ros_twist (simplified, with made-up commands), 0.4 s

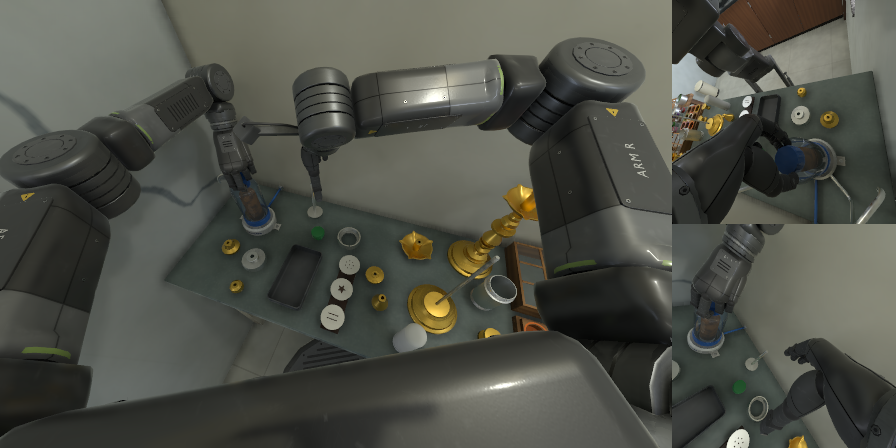R 433 -21 304, 0 0 -100, 100 0 0, 96, tips 15 -12 123, 21 106 124, 4 106 125, -13 107 122, -28 104 102. L 553 184 210, 22 3 -97, 97 13 22, 39, tips 14 -17 124, 24 -70 126, 6 -71 125, -10 -40 66, -21 -39 59. Base. Head -8 55. Camera 65 -10 643, 57 -9 -82, -15 -99 0

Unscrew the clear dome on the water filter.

right_twist: {linear: {x: 0.000, y: 0.001, z: 0.000}, angular: {x: 0.00, y: 0.00, z: 0.00}}
right_gripper: {position: 0.096}
right_thumb: {thumb_x: 0.000, thumb_y: 0.000, thumb_z: 0.000}
right_index: {index_x: 0.000, index_y: 0.000, index_z: 0.000}
right_middle: {middle_x: 0.000, middle_y: 0.000, middle_z: 0.000}
right_ring: {ring_x: 0.000, ring_y: 0.000, ring_z: 0.000}
right_little: {little_x: 0.000, little_y: 0.000, little_z: 0.000}
left_twist: {linear: {x: 0.002, y: -0.004, z: 0.001}, angular: {x: -0.01, y: 0.00, z: 2.13}}
left_gripper: {position: 0.023}
left_thumb: {thumb_x: 0.002, thumb_y: -0.017, thumb_z: -0.005}
left_index: {index_x: 0.000, index_y: 0.011, index_z: -0.004}
left_middle: {middle_x: 0.000, middle_y: 0.013, middle_z: -0.004}
left_ring: {ring_x: 0.000, ring_y: 0.000, ring_z: -0.007}
left_little: {little_x: 0.000, little_y: 0.000, little_z: -0.004}
cmd_vel: {linear: {x: 0.000, y: 0.000}, angular: {z: 0.000}}
head: {pan: 0.00, tilt: 0.00}
